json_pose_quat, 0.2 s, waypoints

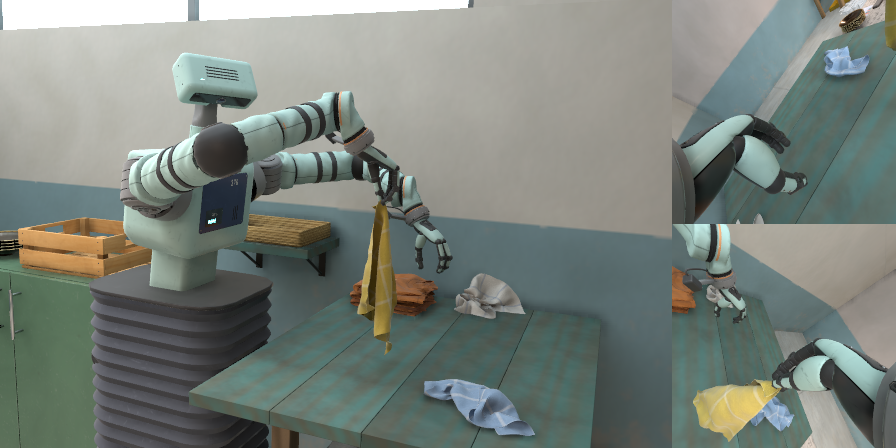R 509 -36 1166, 0 0 -100, 83 56 0, 0, tips 14 41 104, 18 47 105, 3 42 105. L 558 211 978, 0 -1 -100, -96 28 -1, 40, tips 13 -13 104, 18 -65 105, 3 -65 105. Base. Camera 931 -1255 1324, -39 91 -16, 92 40 3
{"right": {"position": [0.509, -0.036, 1.166], "rotation": [0.000, 0.471, 0.882, 0.000], "gripper": 0.000, "thumb": [0.014, 0.041, 0.104], "index": [0.018, 0.047, 0.105], "middle": [0.003, 0.042, 0.105]}, "left": {"position": [0.558, 0.211, 0.978], "rotation": [0.000, 0.599, -0.800, 0.004], "gripper": 0.040, "thumb": [0.013, -0.013, 0.104], "index": [0.018, -0.065, 0.105], "middle": [0.003, -0.065, 0.105]}, "base": [0.000, 0.000, 0.000]}

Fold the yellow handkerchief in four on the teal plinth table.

{"right": {"thumb": [0.014, 0.049, 0.101], "index": [0.018, 0.043, 0.103], "middle": [0.004, 0.039, 0.103]}, "left": {"thumb": [0.013, -0.012, 0.104], "index": [0.018, -0.066, 0.105]}}
